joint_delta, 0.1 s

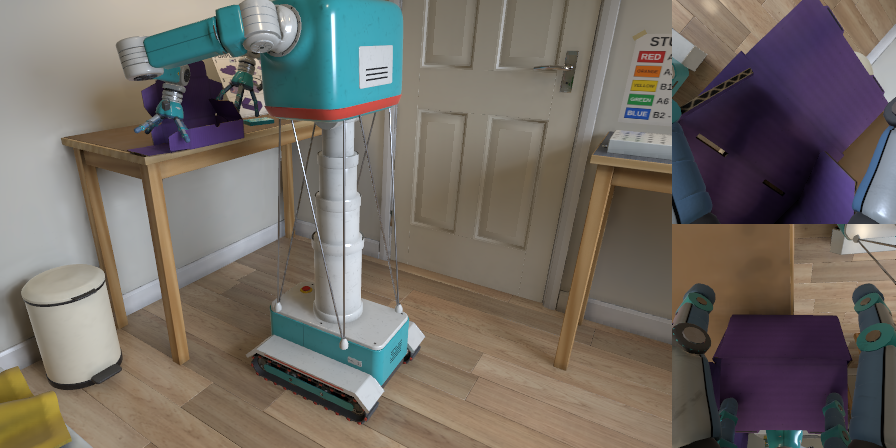R joints 61 35 -52 98 -104 80 116, 463 -54 895, 4 40 -91, -65 70 28, 126, tips 0 -73 123, 73 0 123, 0 68 126, -73 0 123. L joints 68 42 -74 90 -113 96 148, 488 246 826, 3 32 -95, 5 94 32, 126, tips 0 102 102, 103 0 101, 0 -104 100, -103 0 101. Torso joints 427. Base. Camera -737 1162 1133, 50 -78 -38, -84 -54 0

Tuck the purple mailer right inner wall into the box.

R501498499496502501497500t500499499i500500500m500504497r498500499 L498492491498491502508500t500500501i496500504m500503504r503500504 B500500500
